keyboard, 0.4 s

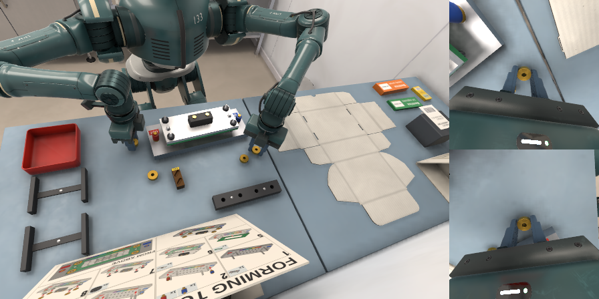R -183 573 374, 1 100 1, -3 -1 100, 26. L 193 573 387, 1 100 0, 91 -1 -42, 26. Base. Camera 1440, 13 83 54, 99 -16 0

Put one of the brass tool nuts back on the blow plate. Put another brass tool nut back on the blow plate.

R> r31 q29 l1 x12 L> r32 q22 x11
